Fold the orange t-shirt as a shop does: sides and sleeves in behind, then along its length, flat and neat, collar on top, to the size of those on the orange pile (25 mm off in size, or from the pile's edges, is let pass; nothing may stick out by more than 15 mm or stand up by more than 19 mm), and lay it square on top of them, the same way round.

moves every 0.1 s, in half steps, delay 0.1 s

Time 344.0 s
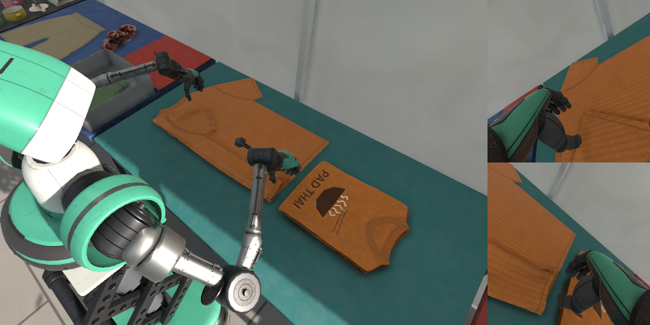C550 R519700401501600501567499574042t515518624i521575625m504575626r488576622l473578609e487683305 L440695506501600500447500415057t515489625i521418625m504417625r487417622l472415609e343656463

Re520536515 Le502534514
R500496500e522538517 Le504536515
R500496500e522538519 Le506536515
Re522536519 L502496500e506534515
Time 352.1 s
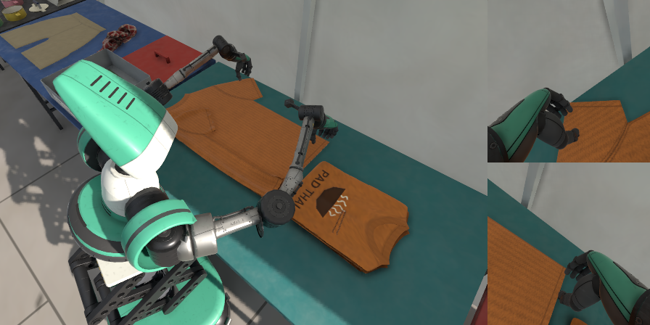C550 R559708451499600499568501573034t515523624i521572626m504572625r488572622l473574609e513679355 L491708552499600500433499426034t515478624i521428625m504428625r487428622l472426609e405682490

R522524542502498498500 L509524525
R515514524 L506514515
L501506506
hold
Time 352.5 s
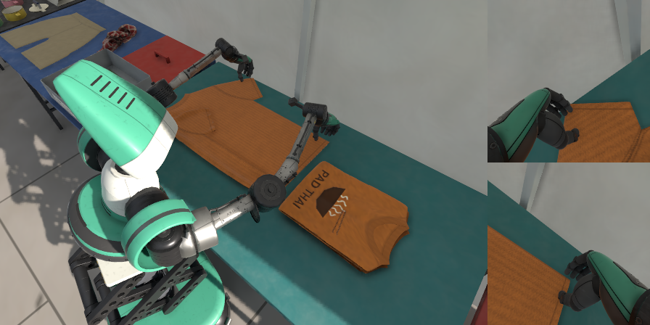C550 R563713459500600500567500574034t515523624i521572626m504572625r488572622l473574609e507678367 L492713556500600500433500426035t515478624i521428625m504428625r487428622l472426609e410681488

hold
R500500498500500500500
hold
hold
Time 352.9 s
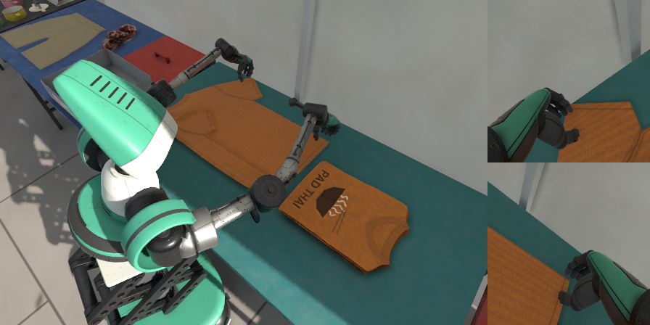C550 R563713459500600500567500574034t515523624i521572626m504572625r488572622l473574609e507678366 L492713556500600500433500426035t515478624i521428625m504428625r487428622l472426609e410681488

R498500500 L500500500
R500504500 L503502505
R500508500 L505506507
R502510500 L505508507500498500500
R500510500500498500500 L505508505
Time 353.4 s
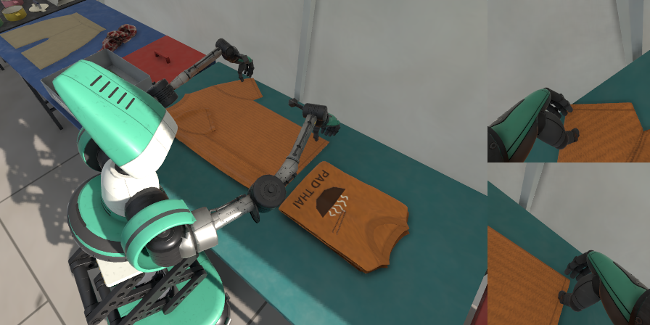C550 R563713459500600500567500574034t515523624i521572626m504572625r488572622l473574609e507678367 L493713557500600500433500426035t515478624i521428625m504428625r487428622l472426609e412681487

R500510500 L505506505
R500510498 L503508505
R500510498 L504510503500500498500
R500510500 L502512502
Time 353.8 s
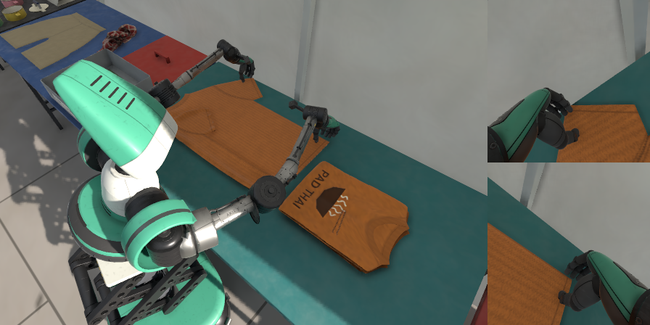C550 R563716459500600500566500575034t515523624i521572626m504572625r488572622l473574609e507680367 L494715558500600500434500425035t515478624i521428625m504428625r487428622l472426609e414680486

R500510500 L500512502
R500510500 L500510500
R500512500 L500510498
R500512500 L500510500
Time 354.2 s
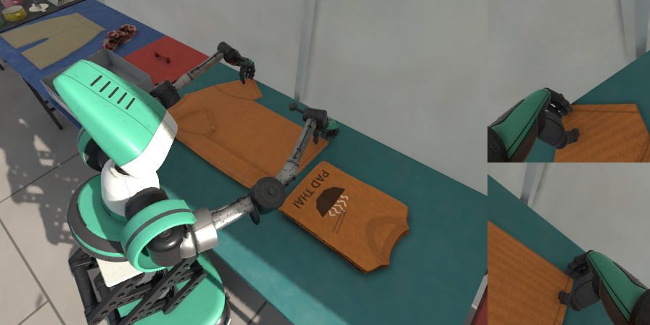C550 R564718459500600500566500575034t515523624i521572626m504572625r488572622l473574609e507681366 L494718559501600500433500425035t515478624i521428625m504428625r487428622l472426609e414681486

R498510500 L498512500
R498508500 L500512500
R500510498 L498512500
R500510498 L500510498
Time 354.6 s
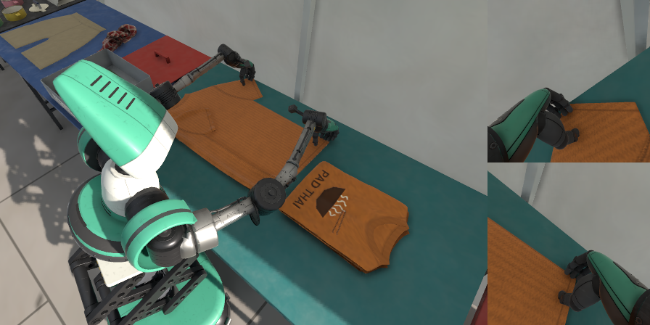C550 R563720459500600500566500575034t515523624i521572626m504572625r488572622l473574609e507682366 L494720559501600500434500425035t515478624i521428625m504428625r487428622l472426609e414682486

R500510498 L500510500
R500508500 L500510500
R500500500 L500500500i501500500
Rt500499500
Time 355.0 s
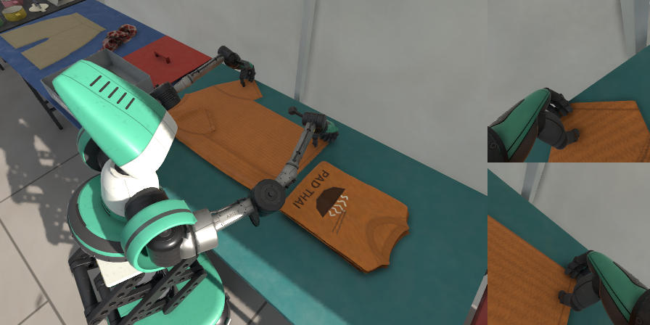C550 R563722459500600501566500575034t515523624i521572626m504572625r488572622l473574609e507683366 L494722559501600500433501425034t515478624i520429625m504428625r487428622l472426609e414683486

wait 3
L500500500
Rt500499501 Lt500500501
hold
R500502500 L500504500
R500506500
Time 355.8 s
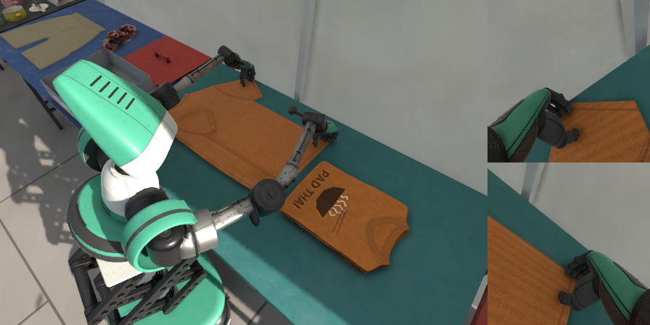C550 R564722459500600500566500575034t515523625i521571626m504572625r488572622l473574609e507683366 L494722559501600500434501425034t515478625i521429625m504428625r487428622l472426609e414683486

L500506500
R500506500498500500500t500498500
L500508500
Lt500501499i499500500
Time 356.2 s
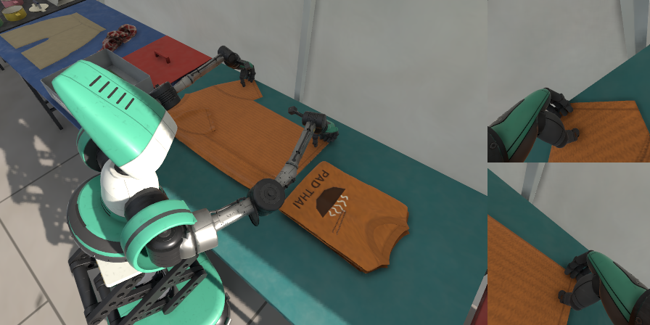C550 R563722459500600500566500575033t515523625i521572626m504572625r488572622l473574609e507682366 L494722558501600500434501425034t515477625i521429625m504428625r487428622l472426609e414683486

R500506500t500497500
hold
Lt501502500
hold
Rt500502500i500496500m500496500r500496500l500496500 Lt501498500i500503500m500503500r500504500l500504500
R498508498t500504500i500494500r500495500l500495500 L498506498t501497500i500504500m500504500r500505500l500505500
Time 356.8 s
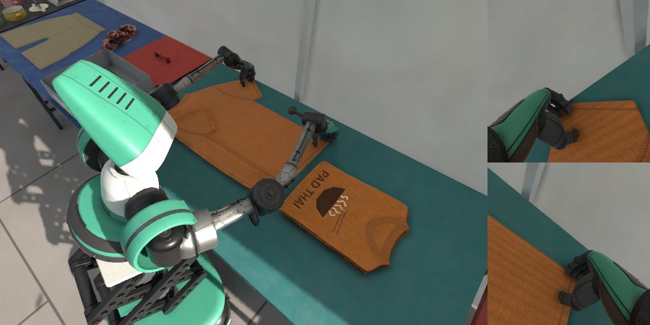C550 R563722459500600500566500575034t515523624i521572626m504572625r488572622l473574609e507683367 L494722558501600500433501425034t514478624i521429625m504428625r487428622l472426609e414683486

R497508495m500495500r500495500l500495500 L497508495r500505500l500505500
R497508495t500504500i500494500m500495500r500495500l500495500 L495508495t501497500i500504500m500504500r500505500l500505500
R497508495t500504500i500494500m500495500r500495500l500495500 L495508495i500504500m500504500r500505500l500505500
R497508494t500504500i500494500m500495500r500495500l500495500 L495508495t500498501i500504500m500504500r500505500l500505500
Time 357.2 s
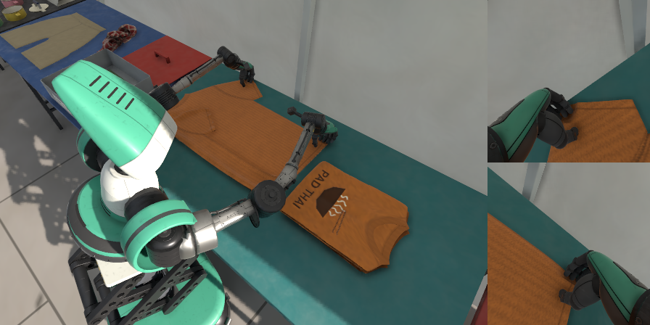C550 R563722458500600500566500575025t515526624i521566626m504567625r488567622l472568609e508683365 L494722558501600501433501425027t515474624i521432625m504432625r487434622l472431609e412684486

R495508493t500504500i500493499m500495500r500495500l500495500 L495508495498500502500t500498501i500505500m500504500r500505500l500505500
R495508493t500504500i500493499m500495500r500495500l500495500 L495510493t500498501i500505500m500504500r500505500l501505500
R495508493t500504500i500493499m500495500r500495500l500496500 L495510493t500497500i500505500m500504500r500505500l501505500
R497508494t500503500i500495500m500495500r500495500l500495500 L495510495t500497500i500505500m500504500r500505500l500505500
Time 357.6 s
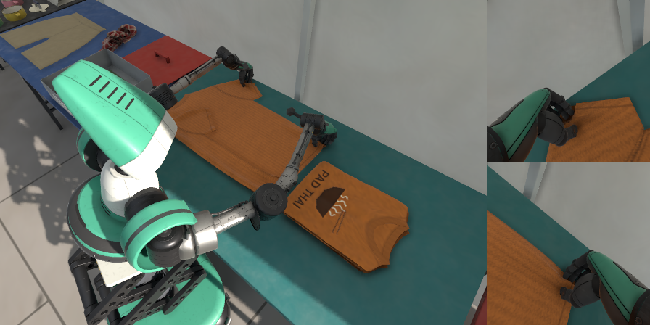C550 R562722457500600500566500575014t515531624i521559625m504561625r488560622l472562609e509684363 L493722557501600500433501425018t515470624i521437625m504437625r487440622l472438609e410685487

R497508494t500503500i500495500m500495500r500495500l500495500 L495510495t500497501i500506500m500504501r500505500l500505500
R497508495t500503501i500495500m500495500r500495500l500495500 L495510495t500497501i500506500m500504501r500505500l500505500
R497510495i500494500m500495500r500495500l500495500 L495510495t500497500i500507499m500505500r500506500l500505500
Rt500503500i500494499m500494499r500495500l500495500 Lt500495500i500507500m500506500r500506500l500505500
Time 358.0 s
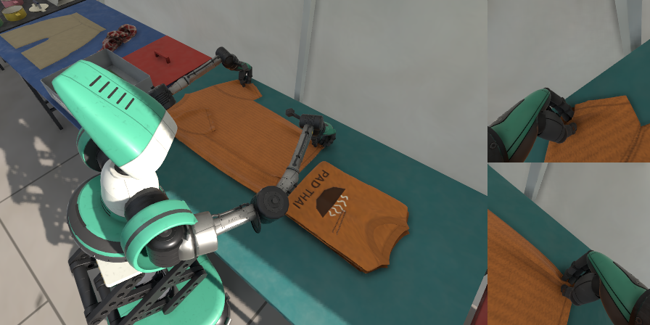C550 R561722456500600500566500575004t515536624i521555626m504555626r488554622l472556609e509685361 L492722556501600500433501425009t515465624i521442626m504441626r487446622l472444609e408687488

Rt500505500i500492498m500494499r500495500l501495500 Lt500495500i500506500m500506500r500505500l500505500
R500510498t500505500m500494499r500496500l501496500 Li500507499m500505500l500504500
Rt500503499i499496499m500498499 Lt500494500i500507498m500506500
Rt502522491i497486494m501492496 Lt500493499m500506499
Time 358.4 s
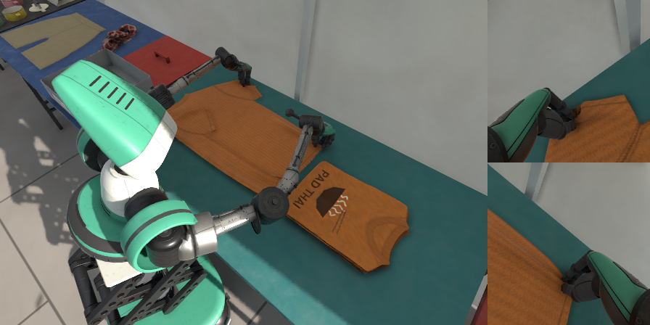C550 R561722456500600500566500575000t515538625i522552626m503552626r488548622l472550609e510685361 L492722555501600500434501425000t515462625i521447626m504448626r487452622l472450609e407687488

R502510498t505537481i496477489m502487493 Lt501490497i500508497m500503498
Rt507545473i497472485m502485492 Lt503475490i498516494m500507496
Lt505461479i497523488m501511493
Lt507455472i497528485m501514492
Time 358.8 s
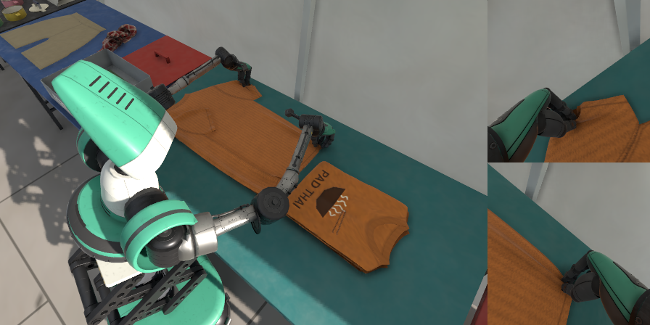C550 R560722456500600500566500575000t515539625i521551626m507552626r488547622l473549609e510685361 L492722555501600500433501425000t514461625i521449626m504449626r487453622l472451609e407687488

Rt507543474
hold
Rm503487493
hold
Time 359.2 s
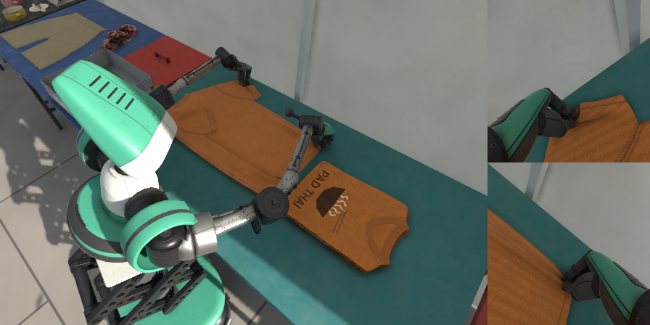C550 R560722456500600500566500575000t514540624i521551626m502549625r488547622l473549609e510685361 L492722555501600500434501425000t514459624i522450626m505449626r487453622l472451609e407687488

hold
hold
R502508500 L498506500
R500500498502502498500 L495488495500500502500
R499492496 L491466491
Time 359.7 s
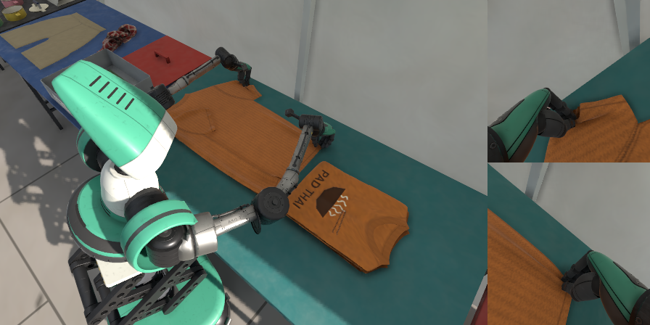C550 R560722456500600500566500575000t515540624i522551626m504550626r488547622l473549609e510685361 L491722555501600500433500425000t514459624i522450626m505449626r487453622l472451609e407687488

R495486491505500497500 L486448484500500502500i496526486
R491480489505500497500 L481444477
R490480486505500497500 L477446475
R489480488503500496500 L477450475t507458474
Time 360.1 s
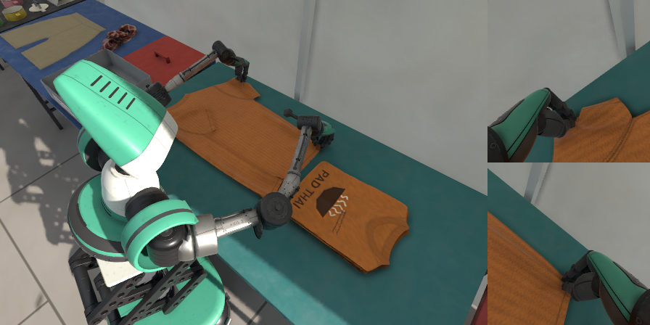C550 R559719454502600503567496574000t515540624i522551626m504550626r488547622l473549609e511686357 L488712552500600500434500425000t514458624i522450626m505449626r487453622l472451609e403686490

R491484489503500496500 L478456473
R489484488505500497500 L476458472
R490484486 L472458470
R488482486504500499500 L472458468
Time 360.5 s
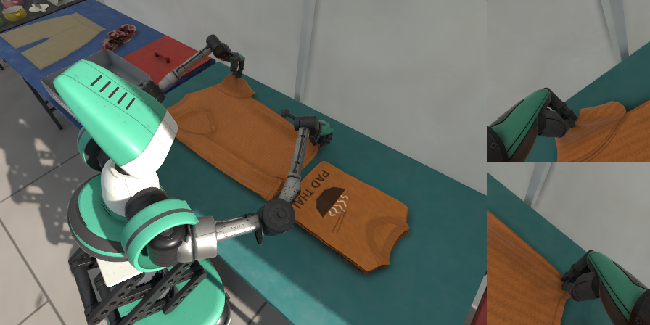C550 R557715452505600505566493574000t515540624i522551626m504550626r488547622l473549609e513686352 L483703546500600500434500425000t514458624i522450626m505449626r487453622l472451609e397685492

R488484486505500497500m501486492 L470462468t508458474
R486486486 L470464466
R488488486503500496500 L468464465
R486486484503500496500 L467464463e465488505
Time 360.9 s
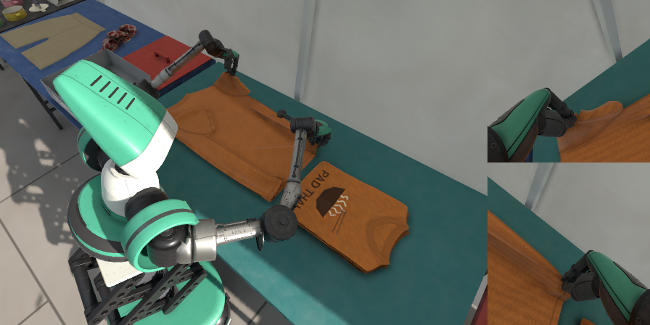C550 R555712449507599508566490574000t515540624i522551626m505550626r488547622l473549609e514687347 L477695540500600500434500425000t513456624i522452625m505448626r487453622l472451609e391684493

R486486484505500497500 L465466461
R484486482 L463466459
R484488482504500499500 L462470456
R484488482505500497500 L462472456
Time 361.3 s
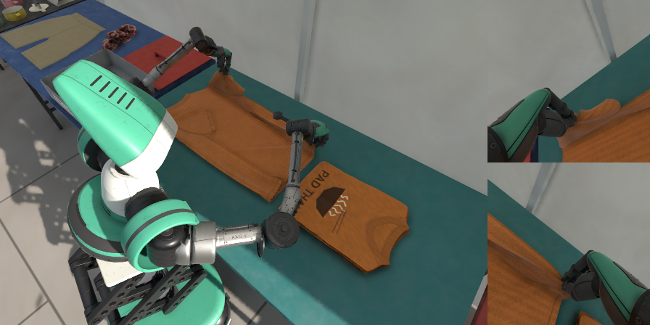C550 R552709446509599510566486574000t515540624i522551626m505550626r488547622l473549609e515687342 L470688532500600500433500425000t513456624i522452625m505448626r487453622l472451609e383682494

R482490481 L458476454
R483492479502500498500 L458480454
R488496486502500498500 L472488470
hold
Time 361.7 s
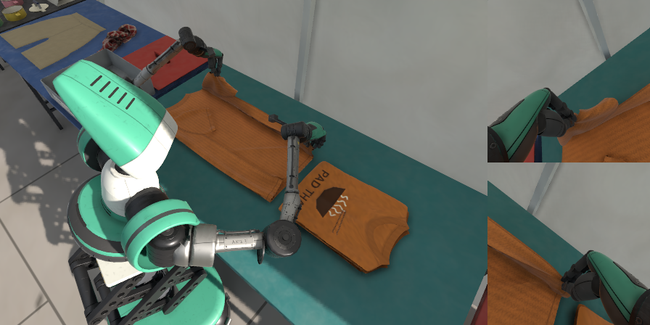C550 R549708442511599513566483573000t515540624i522551626m505550626r488547622l473549609e516688337 L462684523500600500434500425000t513456624i522452625m505448626r487453622l472451609e375681494

L500500498
hold
R500498500
hold
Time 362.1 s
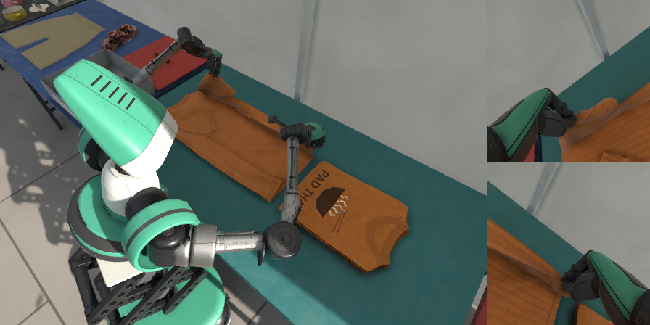C550 R549708442511598513566483573000t515540624i522551626m505550626r488547622l473549609e516689336 L462684522499600500433499425000t513456624i522452625m505448626r487453622l472451609e374681494

hold
R500498500
hold
L498498500
R500498498
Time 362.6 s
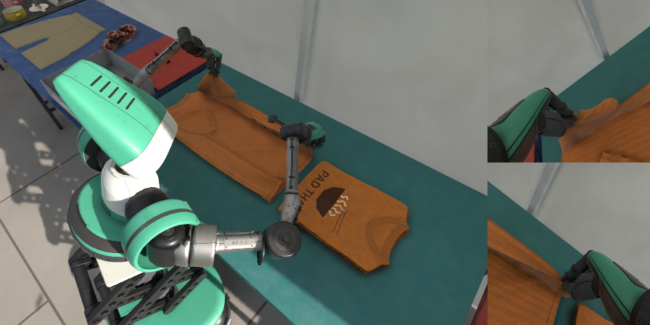C550 R549707442511598513566483573000t515540624i522551626m505550626r488547622l473549609e516688336 L461683522499600500433499425000t513456624i522452625m505448626r487453622l472451609e374681494

hold
hold
hold
hold
hold
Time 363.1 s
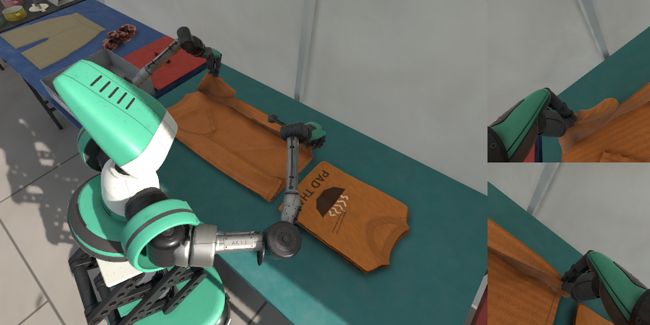C550 R549707442512598513566483573000t515540624i522551626m505550626r488547622l473549609e516688336 L461683522499600500433499425000t513456624i522452625m505448626r487453622l472451609e374681494

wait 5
L502498498
R505500497 L506498499500502500500 B499500502
R509500493500502500500 L516500500 B497499505
R516498488500504500500e501492492 L524500499500504500500 B495498509
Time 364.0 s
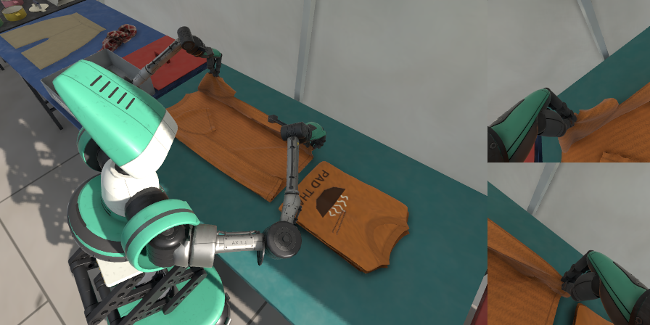C550 R549707442511598513566483573000t515540624i522551626m505550626r488547622l473549609e516688336 L462683522499600500433499426000t513456624i522452625m505448626r487453622l472451609e374681494

R521496483500506500500 L535498499500504500500 B494497512
R525496477500506500500 L543496498500506498500 B492497515
R530502476500508500500 L551500499500506498500 B491496517
R534500474500508500500 L557500498502508500500 B490496520
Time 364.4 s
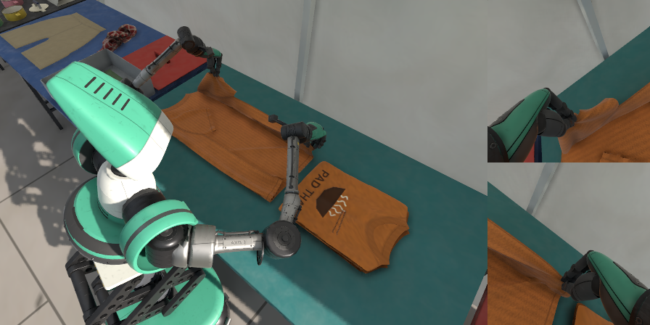C550 R549707442511599513566483573000t515540624i522551626m505550626r488547622l473549609e515687336 L462683522500600499433499426000t513456624i522452625m505448626r487453622l472451609e375681491

R536496471500508500500 L561498496502508500500 B489496522
R541500469500508500500 L567500497500510500500 B488495523
R541500469500510498500 L567498499500510498500 B487495523
R541498467500510498500 L569498498502510498500 B487495524
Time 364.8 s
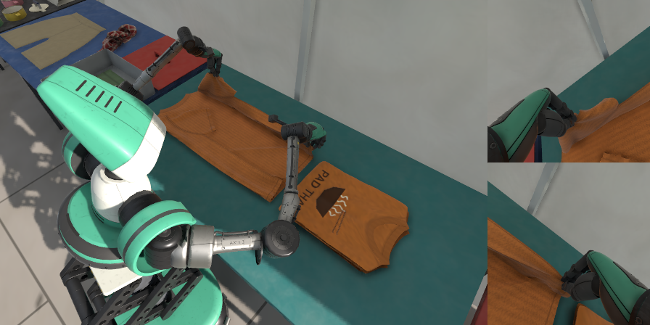C550 R549707442511599513566483573000t515540624i522551626m505550626r488547622l473549609e514687336 L462684522499600499433499426000t513456624i522452625m505448626r487453622l472451609e377681486

R541498467500510500500 L567500497502508500500 B487495524
R538498471500510500500 L565498499500508500500 B488495523
R538500471500508500500 L561498498500508498500 B489495522
R534500474500508500500e504492482 L557498498500508498500 B490496520
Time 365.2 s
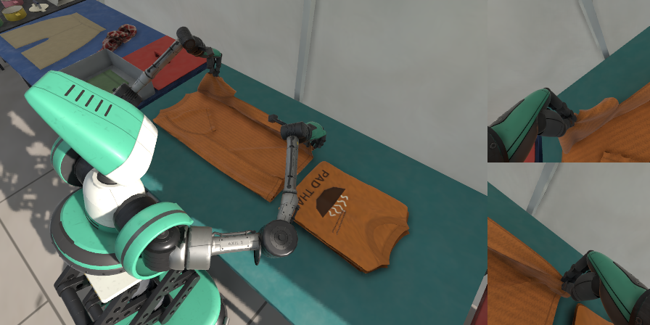C550 R549707442512598513566483573000t515540624i522551626m505550626r488547622l473549609e513687337 L462683522499600499433499426000t513456624i522452625m505448626r487453622l472451609e378679479

R529500478500508500500 L549500499500506498500e537484493 B491496518
R525498481 L543500498502506500500 B492497514
R518496486500504500500 L532498500 B494498512
R514500488 L522500499500504500500 B495499508
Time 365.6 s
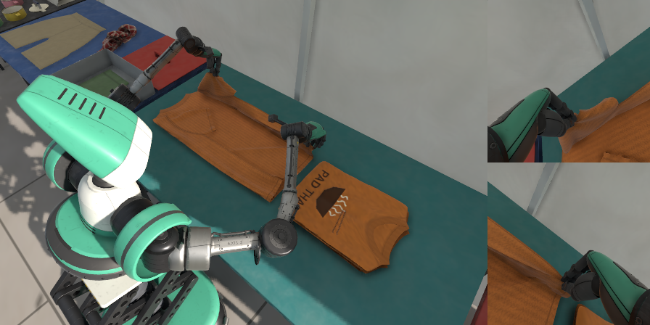C550 R549707442512598513566483573000t515540624i522551626m505550626r488547622l473549609e513686336 L462683522499600500433499426000t513456624i522452625m505448626r487453622l472451609e378676473

R509500495500502500500 L512500502 B497499505
R504500499 L504500501
hold
hold
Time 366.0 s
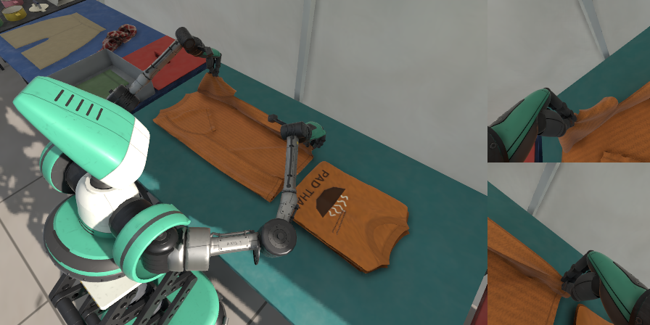C550 R549707442511599513566483573000t515540624i522551626m505550626r488547622l473549609e512686337 L461683522499600499433499426000t513456624i522452625m505448626r487453622l472451609e378675471

hold
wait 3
R500502500 L500502500
Re498496500 Le498496498
Re494488497 Le497490495
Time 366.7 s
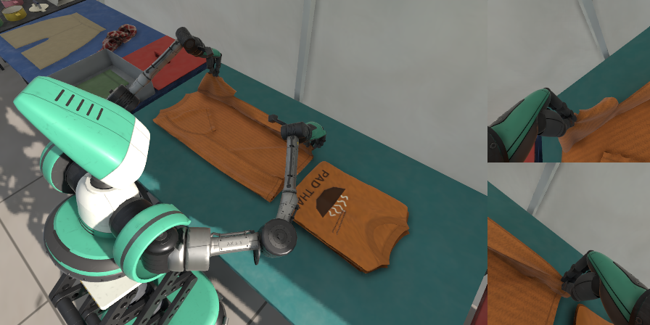C550 R549707442511599513566483573000t515540624i522551626m505550626r488547622l473549609e512686337 L461684522499600499433499426000t513456624i522452625m505448626r487453622l472451609e378675471

R500498498e490480497 Le495484491
R498502498e488478496 L498502498e493482489
Re486474496 Le493476489
Re486470498 Le492474487
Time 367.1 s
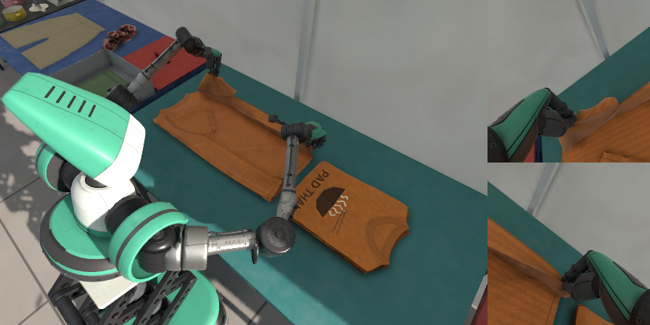C550 R549707442511599513566483573000t515540624i522551626m505550626r488547622l473549609e511683336 L461683522500600500433499426000t513456624i522452625m505448626r487453622l472451609e377672470

R500504500e484466498 Le494470485
Re482464498 L500502500e494468483
Re482462499 Le494464483
Re482464501 Le494464483
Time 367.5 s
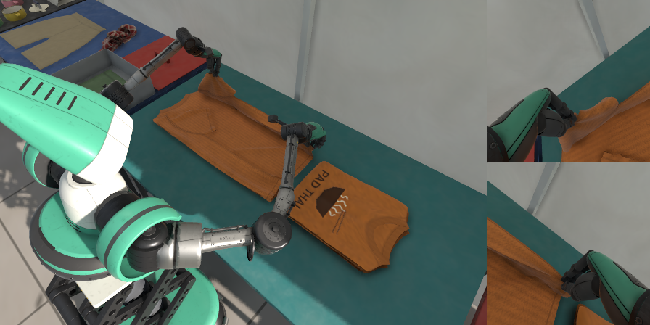C550 R549708442511599513566483573000t515540624i522551626m505550626r488547622l473549609e508676336 L462684522499600499433499426000t513456624i522452625m505448626r487453622l472451609e376666467

R500500498e482464501 Le494464483
R500500498e482464501 Le496466483
Re481464503 Le499466482
Re481466505 L498500500e501466482
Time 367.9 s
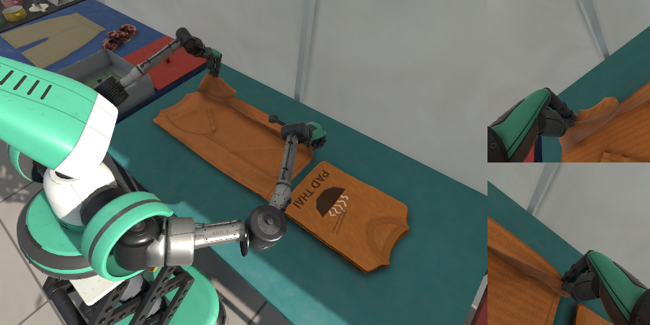C550 R549708442511599513566483573000t515540624i522551626m505550626r488547622l473549609e504668336 L462684522499600499433499426000t513456624i522452625m505448626r487453622l472451609e375659463

R500498498e483468506 L498498500e500468484
Re485474506 L498498500e500472486
Re487478504 Le501478490
R500498500e491482505 L502498498e501482492
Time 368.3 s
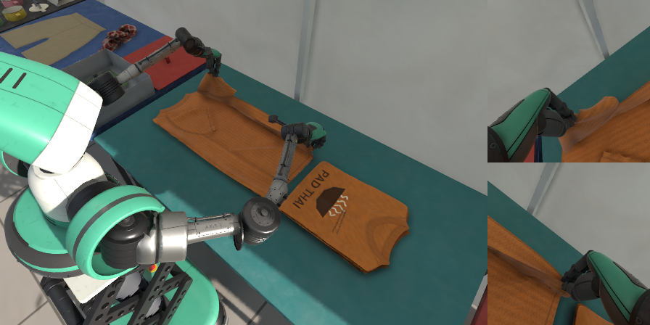C550 R549708442511599513566483573000t515540624i522551626m505550626r488547622l473549609e500662337 L461684522499600499433499425000t513456624i522452625m505448626r487453622l472451609e375652460

Re494488503 L500498500e501486494
R500496498 L500494500e501490496
R500496500500500498500
hold
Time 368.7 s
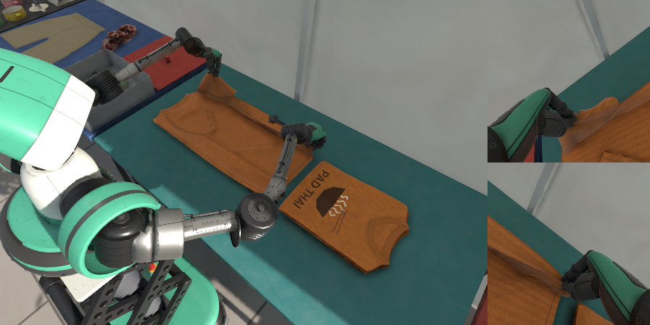C550 R549708442511599513566483573000t515540624i522551626m505550626r488547622l473549609e499659338 L461684522499600499433499426000t513456624i522452625m505448626r487453622l472451609e375649459

hold
hold
hold
hold
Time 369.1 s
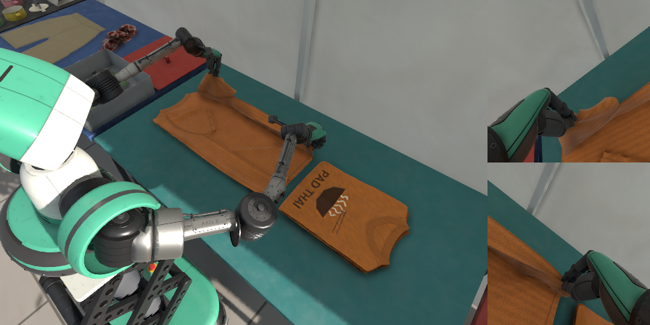C550 R549708442512598513566483573000t515540624i522551626m505550626r488547622l473549609e499659338 L462684522499600499433499425000t513456624i522452625m505448626r487453622l472451609e375649458

hold
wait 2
R491494493505500495500 L482498481509500493500
R482490483511500491500 L463496463516500486500
R477494477512500489500 L450504451518500484500
